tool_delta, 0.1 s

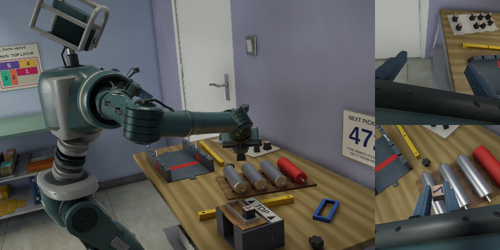R 138 401 1083, 10 66 75, 99 -1 -12, 23. L -220 325 1714, 77 64 7, 10 0 -100, 110. Base. Camera 1353, -3 27 96, 100 10 0

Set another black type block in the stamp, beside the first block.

R454499447510500493477 L500500500500500500500 B500500500
